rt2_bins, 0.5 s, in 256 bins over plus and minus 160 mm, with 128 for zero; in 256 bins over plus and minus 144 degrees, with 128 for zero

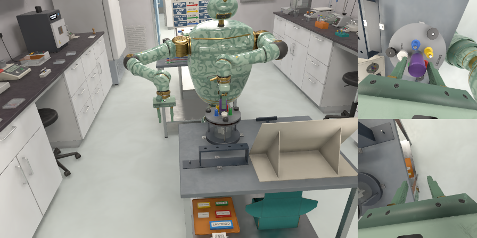R 480 -349 145, 20 0 -98, 0 -100 -1, 50. L 455 -54 200, 1 -1 -100, -100 5 -1, 52. Base. Camera 1685 -284 821, -87 0 -49, 4 100 -7

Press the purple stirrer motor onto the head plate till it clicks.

0 128 128 128 128 128 128 139 130 150 162 127 128 135 92 128 128 128
